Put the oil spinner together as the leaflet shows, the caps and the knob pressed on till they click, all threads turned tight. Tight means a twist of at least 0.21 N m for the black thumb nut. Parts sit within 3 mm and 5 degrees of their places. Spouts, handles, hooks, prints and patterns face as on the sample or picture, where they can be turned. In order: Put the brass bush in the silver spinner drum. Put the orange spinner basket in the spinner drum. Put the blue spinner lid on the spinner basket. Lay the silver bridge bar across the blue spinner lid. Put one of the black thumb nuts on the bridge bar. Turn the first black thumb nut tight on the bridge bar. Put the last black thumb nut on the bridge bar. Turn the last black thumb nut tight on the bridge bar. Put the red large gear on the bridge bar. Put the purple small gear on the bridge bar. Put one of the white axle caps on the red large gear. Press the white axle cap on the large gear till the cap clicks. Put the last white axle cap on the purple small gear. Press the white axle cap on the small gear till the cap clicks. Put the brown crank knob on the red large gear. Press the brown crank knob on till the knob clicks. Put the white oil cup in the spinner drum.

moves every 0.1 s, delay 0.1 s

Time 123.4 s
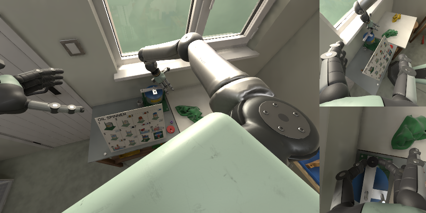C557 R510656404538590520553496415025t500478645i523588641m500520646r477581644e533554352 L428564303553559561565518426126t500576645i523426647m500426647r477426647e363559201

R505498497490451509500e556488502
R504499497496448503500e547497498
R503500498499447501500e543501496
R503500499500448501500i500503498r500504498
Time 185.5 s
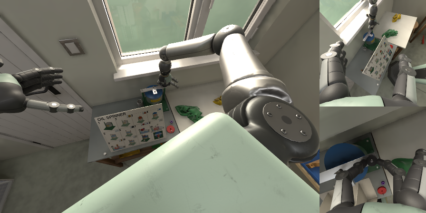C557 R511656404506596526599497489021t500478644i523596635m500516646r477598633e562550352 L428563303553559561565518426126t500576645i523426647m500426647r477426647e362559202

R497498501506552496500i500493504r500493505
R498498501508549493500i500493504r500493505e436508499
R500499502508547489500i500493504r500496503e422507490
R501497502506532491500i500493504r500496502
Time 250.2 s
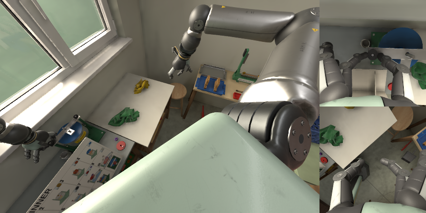C557 R525612379486597522585500553037t500472645i523602629m500526646r477602629e601534333 L344656287473595512550503587019t500519644i523408637m500482646r477409638e363546216

L498498498505521506500i500507504r500506504
Li500507504r500506503
Li500507504
hold
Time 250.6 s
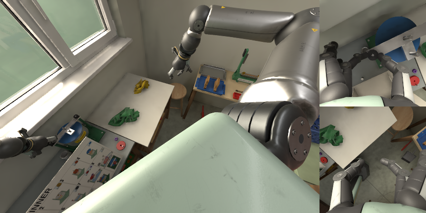C557 R525611380486597522585500553037t500472645i523602629m500526646r477602629e601534334 L344656288472591530579504562019t500520644i523416642m500482646r477416643e362548204

L501499499500500500500i500504502r500503501
hold
hold
L500499500
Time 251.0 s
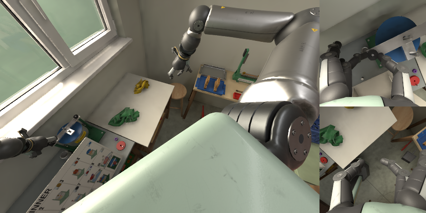C557 R525611380486597522585500553037t500472645i523602629m500526646r477602629e601534334 L344656287472591530579504561019t500520644i523421645m500482646r477421644e362548203

L500499500500499500500t500488496m500518493
L499498500499497499500t500497499m500505499
L499498500497493497500t500501500m500499500
L499498501495489495500
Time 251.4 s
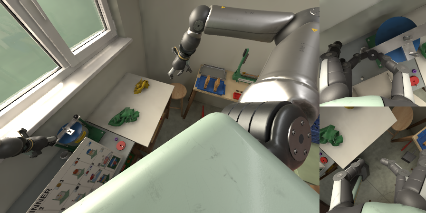C557 R525611380486597522585500553037t500472645i523602629m500526646r477602629e601534334 L344656287473592529578504563020t500520644i523422645m500482646r477421645e362548204

L500498501495481494500t500501500
L502498501496465494500m500499500
L503497501497451496500t500502500m500498500
L502498502498445498500
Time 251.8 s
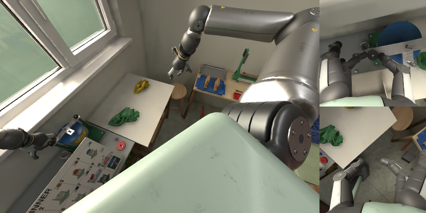C557 R525611380486597522585500553037t500472645i523602629m500526646r477602629e601534334 L344655288474595514554502584025t500522644i523422645m500480646r477421645e363548214

Re498498501 L501499502500444499500t500502499m500499499e511508544
L501499502500444499500t500501500i500497498r500497499
L499499501500443500500i500486492m500499500r500488493e515508543
L498502500500444500500r500487493e517503543
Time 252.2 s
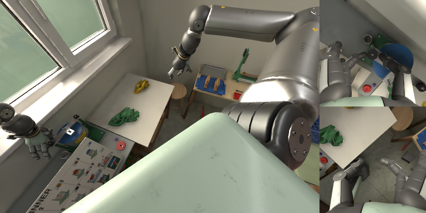C557 R525611379486597522585500553037t500472645i523602629m500526646r477602629e601534333 L344654288474596490474503597028t500524644i523422645m500478646r477421644e367551231

L497502499500451500500t500501501i500487492m500499501r500487492e517498538
L498499499500472500500i500489492r500489492
Li500490493r500491493
Li500492494r500493494
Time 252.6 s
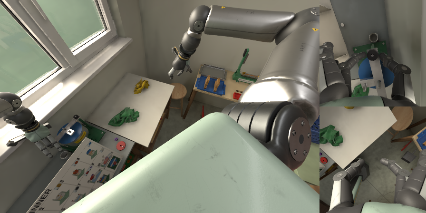C557 R525612379486597522585500553037t500472645i523602629m500526646r477602629e601534333 L343655288486596476420503560030t500525645i523406636m500477646r477406636e373552243

Lr500495496
Li500498498
Lt500499500m500501500
L500500500500502500500t500495500m500504500
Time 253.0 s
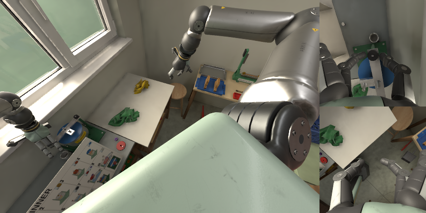C557 R525612379486597522585500553037t500472645i523602629m500526646r477602629e601534333 L343655288486596476420503560031t500525645i523398630m500477647r477398629e373552244

L500500499500504500500t500494500m500505500
L501499499500508500500t500499500m500501500
L501499499500512500500t500495498i500498498m500509497r500502502
L502500498500527500500t500489495i500501501m500519492r500506505
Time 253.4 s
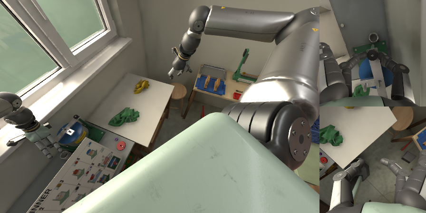C557 R525612379486597522585500553037t500472645i523602629m500526646r477602629e601534333 L343655289484596477426503567025t500521645i523400632m500479647r477398629e372551243

L503500498500545500500t500482492i500504503m500529487
L503499497500555500500i500506505r500506505e487489470
L502499496501556500500t500482493i500507505m500528487r500506505e485499462
L501499496501556500500i500507505r500507505
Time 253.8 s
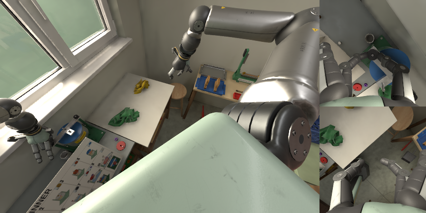C557 R525612379486597522585500553037t500472645i523602629m500526646r477602629e601534333 L344656288474596489473504596019t500519644i523404635m500482646r477403634e368547234

L500499496500556500500r500507505
L500499496503555505500i500505503e490502454
L498499496507552510500i500504503r500506503e492508443
L498499497507537509500e496505459
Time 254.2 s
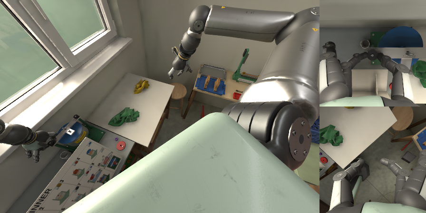C557 R525612379486597522585500553037t500472645i523602629m500526646r477602629e601534333 L344656288473595513553503585019t500519644i523411640m500482646r477411640e363547215

L498498498504517505500i500503502r500504502
Li500499499r500505503
Lr500506503
L501499500500500500500i500499499m500527488r500504502
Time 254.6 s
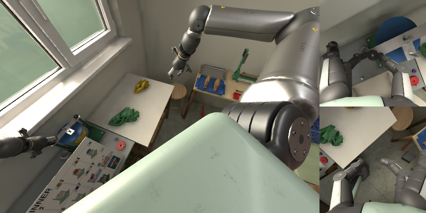C557 R525611380486597522585500553037t500472645i523602629m500526646r477602629e601534334 L344656288472592529578504562019t500519644i523414642m500482645r477416642e362548204

Li500502501
L500499499i500504502r500502501
hold
Li500503502
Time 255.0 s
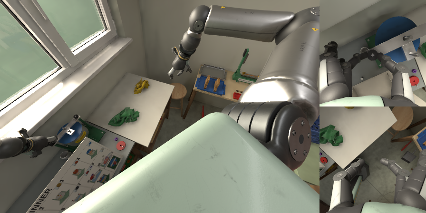C557 R525611380486597522585500553037t500472645i523602629m500526646r477602629e601534334 L344656287473592529578503562019t500519644i523415642m500482646r477420645e362548204

L501499499i500504502
hold
Li500501500
Li500501500
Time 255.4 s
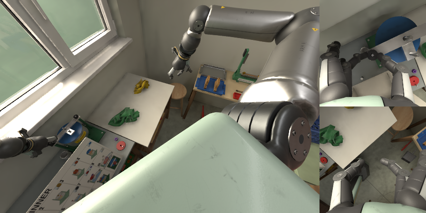C557 R525611380486597522585500553037t500472645i523602629m500526646r477602629e601534334 L344656287473592529578504562019t500519644i523419644m500482646r477422645e362548204

L500499500t500488496m500519493
L499498500499497499500t500497499m500505499
L499498501497493497500t500501500m500499500e501503511
L499498501495489495500i500499500
L500498501495481494500t500501500
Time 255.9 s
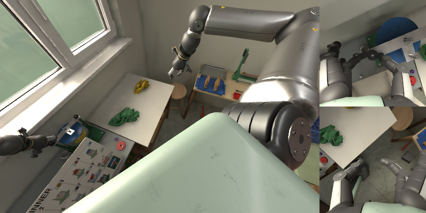C557 R525611380486597522585500553037t500472645i523602629m500526646r477602629e601534334 L344656288474593525574503567023t500521645i523420644m500480646r477422645e362548206

L501497502496465495500m500500499
L502497502497451496500t500502500m500498500
L503498502498446497500
Re498498501 L502499502499444499500t500502499e512507545
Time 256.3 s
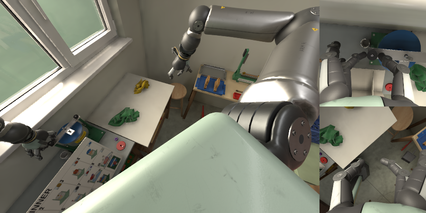C557 R525612379486597522585500553037t500472645i523602629m500526646r477602629e601534334 L344655288473596504526503596026t500522645i523419644m500478646r477422645e364549218

L500499502500444500500
L499500501500443500500t500501500i500498499r500497499e515508543
L498502500499444500500e520501544
L497501499499451500500i500491494r500490494e518502538
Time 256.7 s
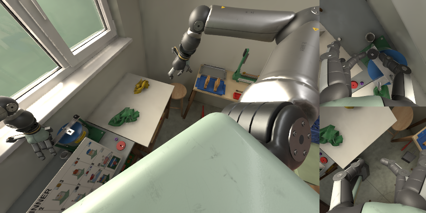C557 R525611379486597522585500553037t500472645i523602629m500526646r477602629e601533333 L344655289481596480437504578029t500524644i523418644m500477646r477419644e371552240

L498499500500472501500t500501501i500488492m500499500r500488493
L500500498500491501500i500484489r500487492
Li500489492r500488491
L500499498i500492494
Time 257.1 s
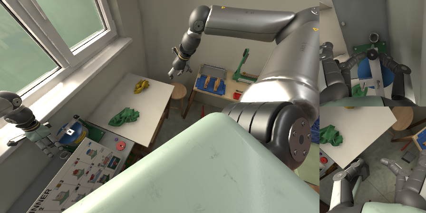C557 R525612379486597522585500553037t500472645i523602629m500526646r477602629e601533333 L343655288486596475419503559030t500525645i523405635m500476647r477406637e373553244

Lt500497500i500494495m500502500r500493494
L500499498501503499500t500495500m500505500
L500499497501507499500t500495500r500493494
L501499497500511500500t500499500m500501500
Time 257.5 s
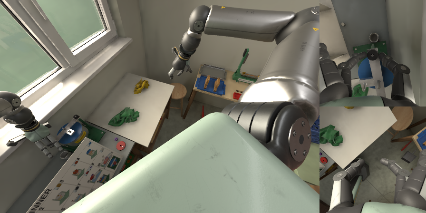C557 R525612379486597522585500553037t500472645i523602629m500526646r477602629e601533333 L343655288486596477423504563024t500522645i523398629m500479647r477399631e372552242

L501499498500519500500t500493498i500502502m500510497r500499499
L503499498501536500500t500486494i500506505m500521491r500503503
L504499498501550501500t500480492m500528487r500506505e490484477
L503499496501556501500t500483492i500506505m500526488r500508506e487490468
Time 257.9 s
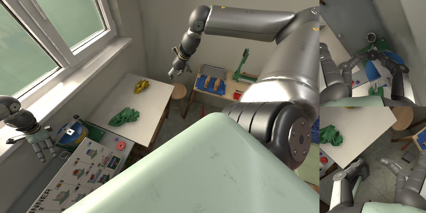C557 R525612379486597522585500553037t500472645i523602629m500526646r477602629e601533333 L344655288478596484453503588020t500520645i523401632m500482646r477400632e370550238

L503499495500557500500t500482493i500506505r500507505e486501460
L501499495500557500500i500506505m500525489r500507505e488502458
L500499495501557502500i500507505r500507504
L500499495505554507500t500483493m500524489r500507504
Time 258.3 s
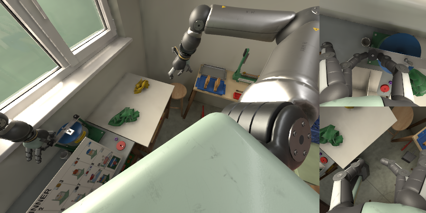C557 R525611379486597522585500553037t500472645i523602629m500526646r477602629e601533333 L344655288473596507535503593019t500520644i523407637m500482646r477409638e365546222

L499499496508546510500m500524490r500507504
L499499497507528507500i500502501r500507504
L499498498t500484494i500503502m500523490r500507503
Li500503502
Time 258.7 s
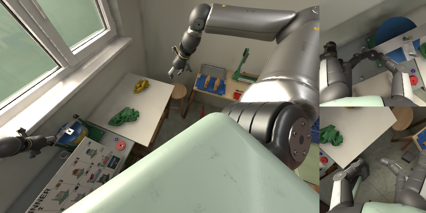C557 R525610380486597522585500553037t500472645i523602629m500526646r477602629e601533334 L344655288473592530578503562019t500520644i523412641m500482646r477417643e362546204

Lt500485494i500503502m500522491r500504501
L499498499500499500500t500489496i500501500m500516494r500501501
L499498499498497500500t500497499i500499499m500505499r500499500
L499497499497493499500t500501500m500499500r500498499e500503512
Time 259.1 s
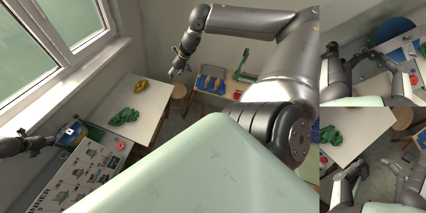C557 R525611379486597522585500553037t500472645i523602629m500526646r477602629e601533333 L344655287473592529578503563020t500520645i523415642m500482646r477422645e362546203

L499497500496489496500i500498499
L500498500495482494500m500499500
L501498501495467494500t500500499m500499500
L502498502497452495500t500501499m500497500
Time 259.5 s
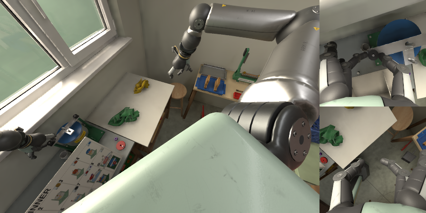C557 R525610380486597522585500553037t500472645i523602629m500526646r477602629e601533334 L344654287474595517562503578024t500523645i523413641m500481646r477420644e362547210

L502498502499445498500t500501500
L502499502499444499500t500501500
L501499502499443500500t500502500i500494496r500492496e514509545
L500500502500443500500i500490493m500499500r500485491e515507545
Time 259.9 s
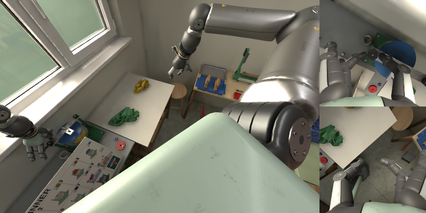C557 R525610379486597522585500553037t500472645i523602629m500526646r477602629e601533333 L344653288474596493486504599028t500524645i523413641m500478646r477420644e365550226

L498501501500444500500m500499500r500486491e518501543
L497502499500449500500i500492494m500499500r500489492e517501538
L497499499500470501500i500494495m500499500r500492495
L499499498500490500500
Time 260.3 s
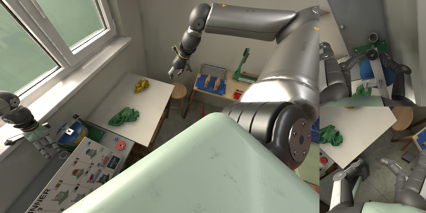C557 R525610379486597522585500553037t500472645i523602629m500526646r477602629e601533333 L343654288486596476421503562030t500525645i523402633m500477646r477404634e372551242

L500500497500499500500i500496497r500495497
hold
L501500499t500499500m500501500r500498498
L502500500500503500500t500496500m500504500
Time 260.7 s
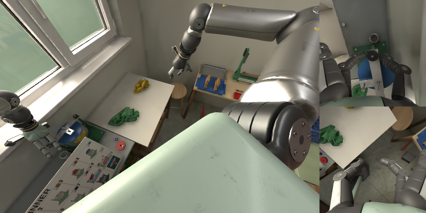C557 R525610379486597522585500553037t500472645i523602629m500526646r477602629e601533333 L343654288486596475419504559031t500525645i523399631m500477646r477399631e373551244

L502500499500507500500
L501500498501511500500t500496500m500504500
L501499498501517500500t500499500m500501500
L502499498500534500500t500493498i500500499m500513496r500500499
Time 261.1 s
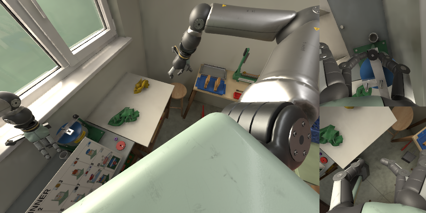C557 R525610379486597522585500553037t500472645i523602629m500526646r477602629e601533333 L343654288483596478427503569024t500522645i523399631m500480646r477400631e372550242

L504499498500550501500t500485494i500503502m500523490r500503502
L504500496500556500500t500481492i500506505m500528486r500505504e486493466
L502500495500557500500i500506504m500527487r500505504e486499461
L501499495500557500500t500481492i500504503m500527487r500504503e488498460
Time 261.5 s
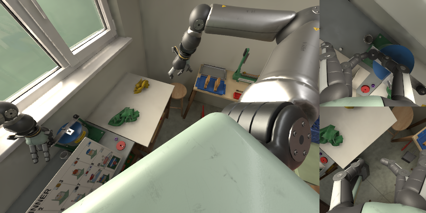C557 R525611379486597522585500553037t500472645i523602629m500526646r477602629e601534333 L344655288473596494491504599020t500520644i523406636m500483645r477407637e367547232

L501499495501557501500i500503502r500503502e489501456
L500500496504554506500i500501501e491506450
L499499496508549510500
L499498497507529508500t500482493r500502501
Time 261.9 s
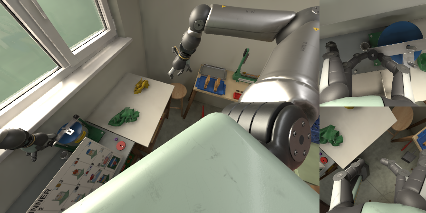C557 R525611379486597522585500553037t500472645i523602629m500526646r477602629e601533333 L344655287472594521567504574019t500520644i523411640m500482645r477410640e363547212

L499499498503510503500
Lr500503502
L500498500r500504502
L500498500500499500500t500486495m500521491r500503502
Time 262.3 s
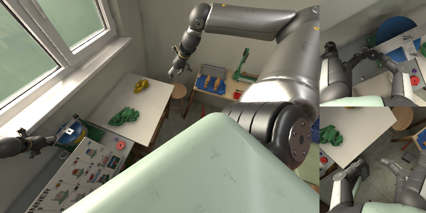C557 R525610380486597522585500553037t500472645i523602629m500526646r477602629e601533333 L344655287472592529578504562019t500520644i523411640m500483645r477413641e362548203

L499497500499497499500t500495499m500508498r500500499
L499497501498494497500t500501500m500500501r500497498
L499497501496489495500m500499500
L500497501494483494500t500501499r500498499
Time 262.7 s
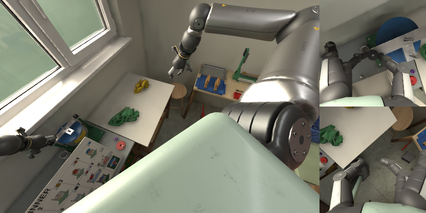C557 R525610380486597522585500553037t500472645i523602629m500526646r477602629e601533334 L344654288474593525574503567022t500522645i523411640m500481647r477414641e362547205

L502497501495468494500m500499499
L503498501497453496500t500501499m500498499
L503498502498446498500
L502498503499444499500t500501500
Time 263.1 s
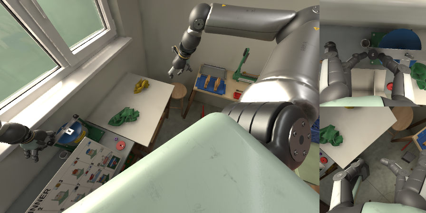C557 R525610379486597522585500553037t500472645i523602629m500526646r477602629e601533333 L344653288472596502520504598026t500523644i523411640m500479646r477412640e364549222

L500499502500444500500t500501501i500496497m500498501r500495497e512509544
L499501501500444500500t500501501i500493495r500490493e515505543
L498501500500443500500t500501501i500493495e517502543
L497501499499448500500i500493494m500499500r500492494e519500541
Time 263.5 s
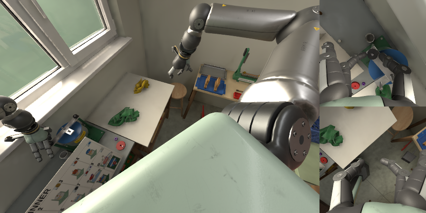C557 R525610379486597522585500553037t500472645i523602629m500526646r477602629e601533333 L344654288479596483448504585028t500524644i523406637m500478646r477406636e368551234

L498500499500468500500t500501500i500495495m500499500r500494495
Lt500501500
L500500497500498500500i500494495r500498498
Lr500497497
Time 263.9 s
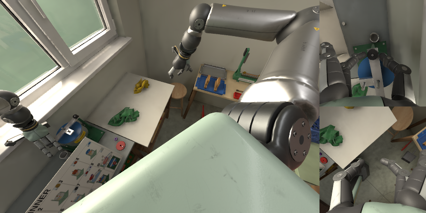C557 R525610379486597522585500553037t500472645i523602629m500526646r477602629e601533333 L343654288487596476419504559030t500525645i523404635m500477646r477400632e373551244

Li500494495
L500499500500501500500t500499500m500501500r500497497
L501500500500504501500t500496500i500498498m500504500
L501500499500507501500
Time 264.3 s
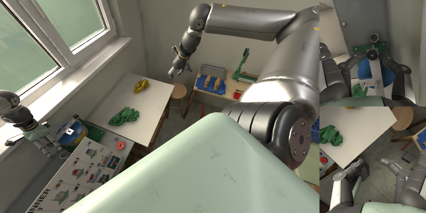C557 R525610379486597522585500553037t500472645i523602629m500526646r477602629e601533333 L343654289487596476420504560030t500525645i523398630m500477646r477401632e373551244

L501500498500510500500t500496500m500505500
L501499498500516500500t500499500i500499499m500503499
L502499498501532500500t500494498i500501500m500512496r500498499e494487487
L503500498501548500500t500487495i500503502m500522491r500501501
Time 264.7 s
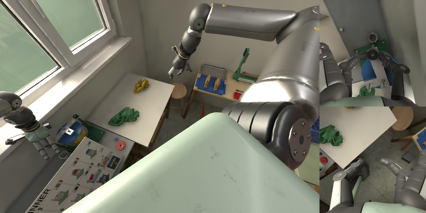C557 R525610379486597522585500553037t500472645i523602629m500526646r477602629e601533333 L344654288480596481441504581023t500521644i523400632m500480646r477401632e371548240

L503500496500556500500t500482493i500505504m500528487r500505504e486495467
L501499496500557500500i500505504r500506505e484504457
L500499496500556500500t500482493i500504503m500528487r500507505e487501457
L499499496501557501500i500503502r500506504e490496458
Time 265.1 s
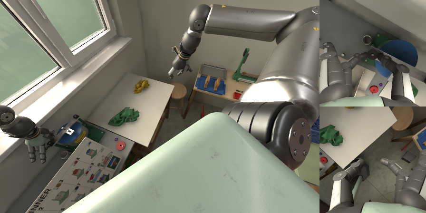C557 R525611379486597522585500553037t500472645i523602629m500526646r477602629e601534333 L344656288472596499511504599020t500520644i523408638m500482646r477405636e366548228

L499499496504554506500r500505503e491502452
L498499497508550510500i500502501r500506504
L498499498507532508500i500503502r500507504
L498498499503512504500
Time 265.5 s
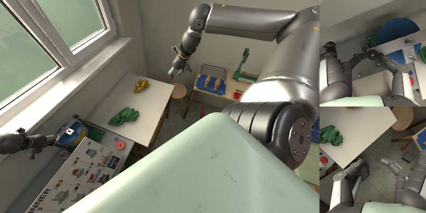C557 R525610380486596522585500553037t500472645i523602629m500526646r477602629e601533334 L344655288473592528577503563019t500520644i523411640m500482646r477413641e362547205

Li500503502
Li500501501m500527488r500503502
L501499500500500500500
hold
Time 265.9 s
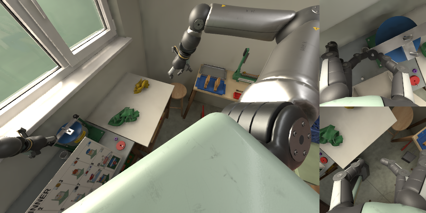C557 R525611380486597522585500553037t500472645i523602629m500526646r477602629e601533333 L344655287472592529579504562019t500519644i523413641m500482646r477418644e362547203

Lt500483493i500498499r500500499
hold
L501499499
Lr500504501
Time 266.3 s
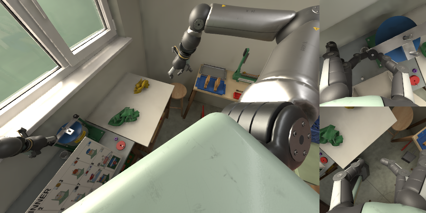C557 R525610380486597522585500553037t500472645i523602629m500526646r477602629e601533334 L344655287472592529579504562019t500519644i523412641m500482646r477418643e362547203

hold
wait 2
L499499500499497499500t500491497m500514495r500500501
L498498501498494498500t500501500i500499500m500501500r500499500e500503510
L498497501496490496500m500499500
